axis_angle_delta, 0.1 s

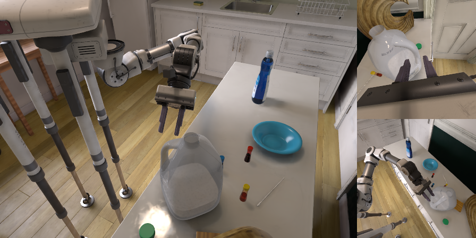R 401 -407 199, -36 -73 -58, -91 40 7, 34. Camera 335 -873 623, 15 76 -63, 98 -21 -1

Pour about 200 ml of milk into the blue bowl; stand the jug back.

position: -0.1 -0.2 -0.2
